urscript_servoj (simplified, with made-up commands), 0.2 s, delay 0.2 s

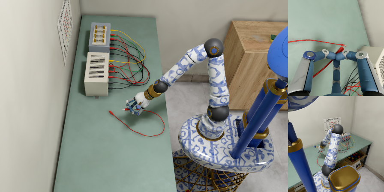R joints 69 26 63 134 70 -9 -36, 524 -60 116, 61 7 -79, 49 -82 30, 1, tips 0 -9 133, 6 3 130, -7 6 134. Torso joints 488. Base. Camera 478 931 1397, -2 -65 -76, -100 -6 7
servoj([1.2108, 0.4564, 1.0978, 2.3338, 1.2242, -0.1642, -0.6269])
rq_move(253)
set_thumb([0.000, -0.009, 0.133])
set_index([0.006, 0.003, 0.130])
set_middle([-0.007, 0.006, 0.134])
set_torso([0.488])
set_base([0.000, 0.000, 0.0000])

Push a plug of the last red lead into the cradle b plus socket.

servoj([1.2124, 0.4502, 1.0954, 2.3342, 1.2284, -0.1562, -0.6299])
rq_move(255)
set_thumb([0.000, -0.005, 0.130])
set_index([0.004, 0.002, 0.128])
set_middle([0.000, 0.000, 0.128])
set_base([0.004, -0.045, 0.0001])
